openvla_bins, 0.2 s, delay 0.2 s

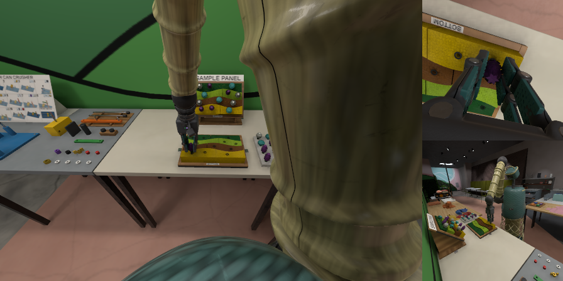R -90 23 630, 0 76 65, -100 -1 2, 24. Base. Head -28 41. Camera 535, 0 -76 -66

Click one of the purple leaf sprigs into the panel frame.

128 131 131 128 128 128 31 128 128 128 128 128
